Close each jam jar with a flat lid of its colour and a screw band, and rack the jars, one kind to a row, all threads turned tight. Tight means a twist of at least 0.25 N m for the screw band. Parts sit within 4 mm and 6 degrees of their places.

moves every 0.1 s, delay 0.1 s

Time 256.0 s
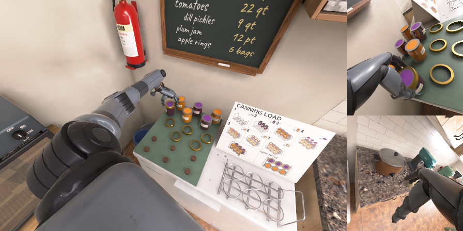C548 R659578225502600500596498527096t517487622i529606623m506607625r482607621e583524145 L495660419500600499401500487070t517495623i528409625m506409624r486457556e452587337

L500492500t500507500i501493500m500493500r500502506
L502490500t500504500i500496500m500496500r500502507
L505490501500497500500t499494501i500504500m500504501r500502508
L503494501501483500500t499487500i499511500m500512500
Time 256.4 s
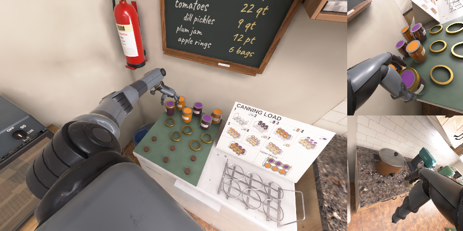C548 R659578225502600500596498527096t517487622i529606623m506607625r482607621e583524145 L496657419500600499401500487083t517502623i528402625m506403624r487459562e450587336

L501499501501468501500t500487500i499512500m500512500
L500500499500462500500t500490500i499512500m500512500
L500500498501461499500t500496500i500505500m500505500
L501500499501460499500t500497500i500505500m500505500
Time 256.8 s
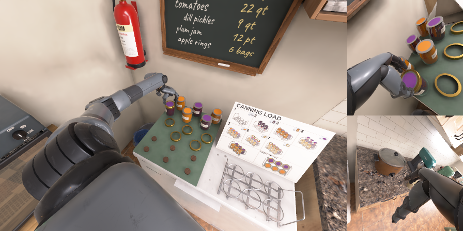C548 R659578225502600500596498527096t517487622i529606623m506607625r482607621e583524145 L496656419499600499417498444054t517488623i527417625m506417624r487460567e435590329

L503500499501460500500t500497500i500501500m500501500
L503500500501460500500t501489499i500505500m500505499r500499498
L502500500502461500500t500499500i500501500m500501500r500499500
L501500500502461500500t500502500i500501500
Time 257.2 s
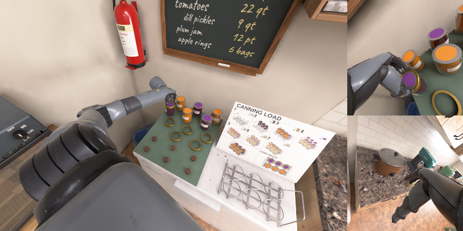C548 R659578225502600500596498527096t517487622i529606623m506607625r482607621e583524145 L497655419500600499463499407044t517481623i527421625m506421624r487459566e435596324

L500501500501460501500r500500501
L501500501500460501500t500503500
L501501501500463501500
L501505500501476501500
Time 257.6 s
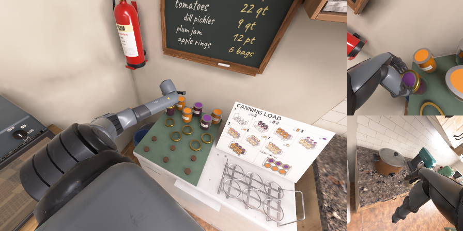C548 R659578225502600500596498527096t517487622i529606623m506607625r482607621e583524145 L497656419501600499521499402048t517485623i527421625m506420624r487459567e447603324

L500509499
L499512499
L499515499
L499519498
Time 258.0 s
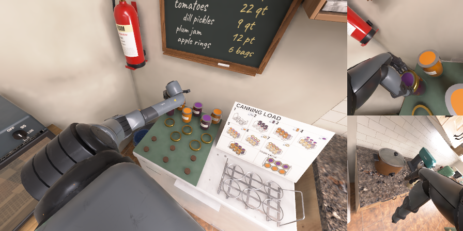C548 R659578225502600501596498527096t517487622i529606623m506607625r482607621e583524146 L497657420500600502535502406049t517486623i527421625m506421623r487459567e450604325

L499521499497501500500m500499502
L499522499497506501500
L498522499497513500500t500500501m500499503
L498522498497518500500
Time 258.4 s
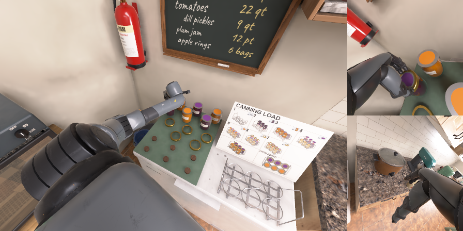C548 R659578225502600501596498527096t517487622i529606623m506607625r482607621e583524147 L497657422500600503529503404049t518487623i527421625m506421623r487459567e448604326

L498522499497521500500t498499501
L498522499496522500500t496499501m500497504
L498522498496521500500t494499500m500496504
L498522498497514500500t493499500
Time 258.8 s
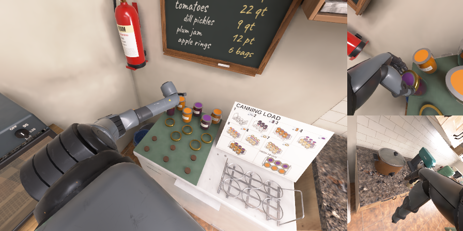C548 R659578225502600501596498527096t517487622i529606623m506607625r482607621e583524147 L497657422500600502501502400048t521487624i527420625m506423623r487459567e441602325

Lt492499500m500495504
L499523498
Lt493498499m500494504
L499522498
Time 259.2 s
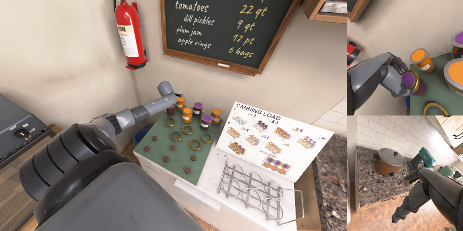C548 R659578225502600501596497527096t517487622i529606623m506607625r482607621e583524147 L497657422501600503493503400048t518486624i527420625m506423624r487459567e440602325

L499516498t494498499m500493503
L499509499e497497502
L499502500t498500500
L500496500t502503500i500498500m500491503
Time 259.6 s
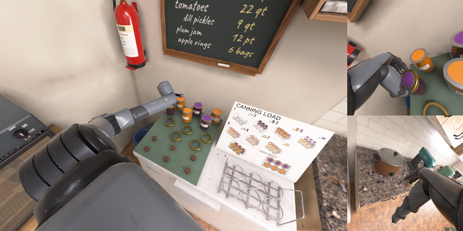C548 R659578225502600501596498527096t517487622i529606623m506607625r482607621e583524146 L497656420500600502493502400047t512485623i527420625m506421625r487459567e438600324

L500496500498498500500t504509500i501493500m500486501
L500498500499496500500t505514500i501487500m500481499
L500499499499495500500t503514500i501487500m500490497
L500499500500495500500m500498498
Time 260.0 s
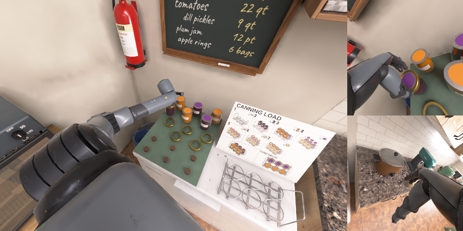C548 R659577225502600500596498527096t517487622i529606623m506607625r482607621e583524145 L497655419500600500496500400071t516495623i527411625m506403627r487459567e439600323

L499500500500495501500
L500501500500495500500
Lm500501500
hold
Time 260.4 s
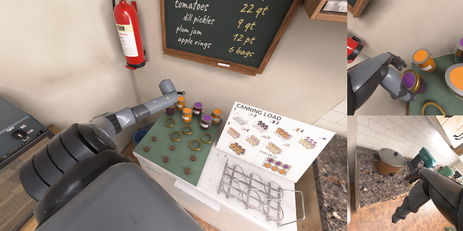C548 R659578225502600500596498527096t517487622i529606623m506607625r482607621e583524145 L497655419500600500504500400080t517502623i528405625m506404625r487459567e440601323

hold
L498502501
L496505502
L497508501
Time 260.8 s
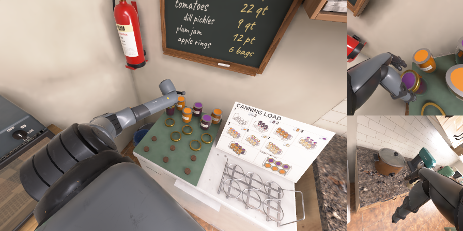C548 R659578225502600500596498527096t517487622i529606623m506607625r482607621e583524145 L496656420500600500504500400080t517502623i528405625m506404625r487459567e440601324

L499511500
L500510500
L500508500500500501500t500496500i500502500m500502500
L500505499500499501500t500494500i500504500m500505500
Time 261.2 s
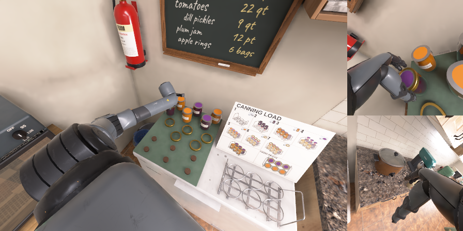C548 R659578225502600500596498527096t517487622i529606623m506607625r482607621e583524145 L496660420500600500504500400079t517501623i528406625m506405625r487459567e442602323

Lt500494500i500504500
Lt500494500i500504500m500505500
L499500500500501500500t500494500i500505500m500505500
Lt500499500m500505500
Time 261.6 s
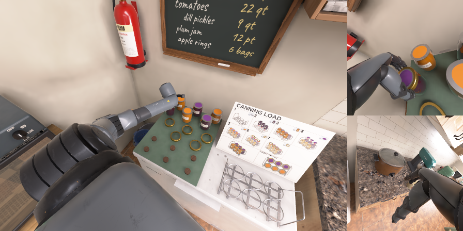C548 R659578225502600500596498527096t517487622i529606623m506607625r482607621e583524145 L496661420500600500504500400068t517495623i527410625m506410625r487459567e442602323

L500500500500500500500t500494500i500502500m500502499
Lt501480499i499508500m500508499r500500498
Lt502467496i499513500m500513498r500500497
Lt502464495i499516500m500516498
Lt503464494i499518499m500518497r500500497
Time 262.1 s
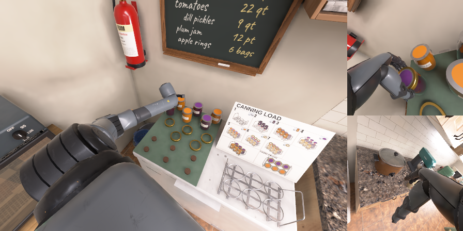C548 R659578225502600500596498527096t517487622i529606623m506607625r482607621e583524145 L496661419500600500504500400065t516493623i527412625m506411624r487459564e442602323

Lr500500497
hold
L500498501r500500497
L500491500
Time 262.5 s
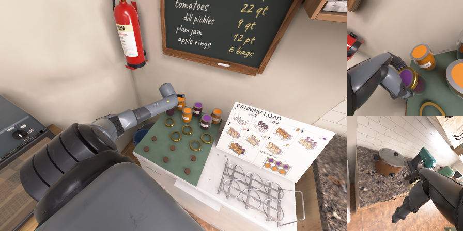C548 R659578225502600500596498527096t517487622i529606623m506607625r482607621e583524145 L496661419500600500504500400064t516493624i527412625m506411624r487459561e442602323

L500481500
L502467498500501500500r500499497
L505454494500502500500e487487505
L510449487501505500500e485486504
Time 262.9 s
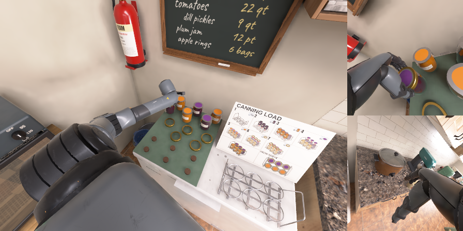C549 R659578225502600500596498527096t517487622i529606623m506607625r482607621e583524145 L496651418499600500503500400064t516492624i527412625m506411624r487459558e438599324

L515451480500508500500e487489502
L522460472499510500500e489492500
L527467466500512500500e491494499
L530475461500515500500e493497498
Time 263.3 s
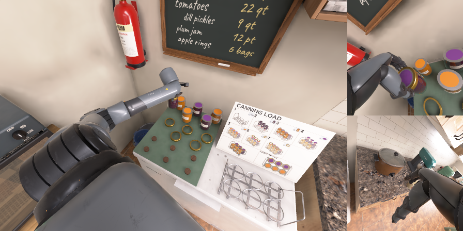C548 R659578225502600500596498527096t517487622i529606623m506607625r482607621e583524145 L504632409500600500491500400064t516492624i527412625m506411624r487458557e433595324

L532481459499516499500e496499498
L533487458499516499500e499501499
L534490457499516500500
L533493457499516500500
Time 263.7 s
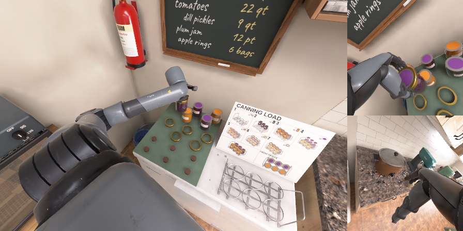C548 R659578225502600500596498527096t517487622i529606623m506607625r482607621e583524145 L518626391500600500467500405064t516492624i527412625m506411624r487458557e432596323

L534492457500516499500
L533492457500517500500
L533493457499517500500
L533493457499516500500
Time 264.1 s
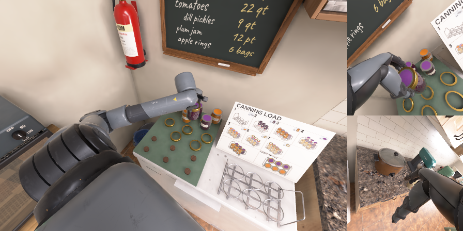C548 R659578225502600500596498527096t517487622i529606623m506607625r482607621e583524145 L534623370500600500443500418064t516492624i527412625m506411624r487458557e436598324

L534492457500516499500t505465494r500499499e515502506
L534492457500516499500
L533493457499516500500
L532493457499516500500
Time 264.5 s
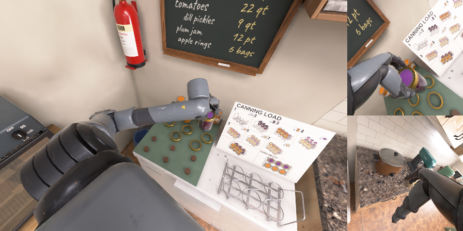C548 R659578225502600500596498527096t517487622i529606623m506607625r482607621e583524145 L547621354500600501427500432064t517493624i527412625m506411624r486457556e444599327

L533493457500517499500
L533493457500516499500
L533494457499516500500
L533498457499516500500
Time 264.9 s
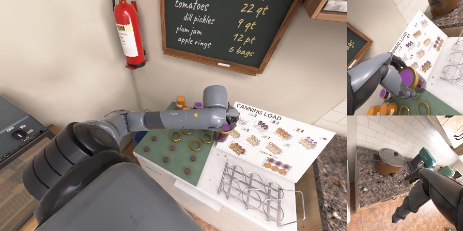C548 R659578225502600500596498527096t517487622i529606623m506607625r482607621e583524145 L562618335500600501412500452064t517493624i527412625m506411624r486457556e457601328

L532503458500516500500
L530512460500515499500
L528521463500514499500
L522533470500511499500
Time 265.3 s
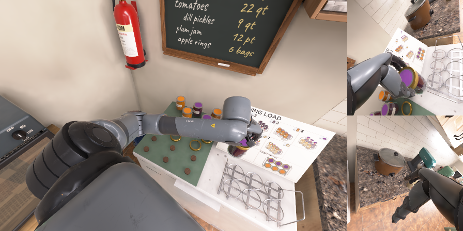C548 R659578225502600500596498527096t517487622i529606623m506607625r482607621e582524145 L576622318499600501403500474064t517493624i527412625m506411624r486457556e469603327

L515541479499508499500
L507545488499505500500
L502541496
L499532499500500499500
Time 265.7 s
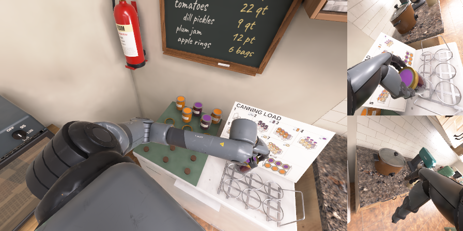C548 R659578225502600500596498527096t517487622i529606623m506607625r482607621e582524145 L582640310499600500401499485064t517493624i527412625m506411624r486457556e471608322

L499521500t502465494e495504497
L499510500e497500500
hold
hold
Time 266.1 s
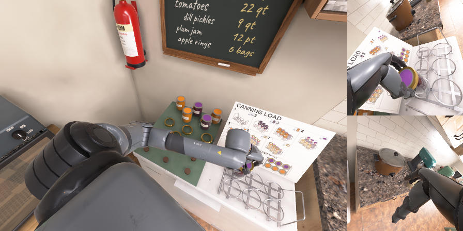C548 R659578225502600500596498527096t517487622i529606623m506607625r482607621e583524145 L582649310500600500401500485064t516493624i527412625m506411624r486457556e470609321

hold
hold
hold
hold
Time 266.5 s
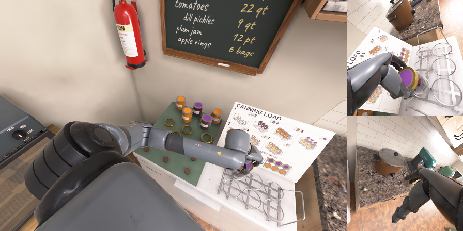C548 R659578225502600500596498527096t517487622i529606623m506607625r482607621e583524145 L582649310500600500401500485064t516493624i527412625m506411624r486457556e469609321

L499497500
hold
hold
hold
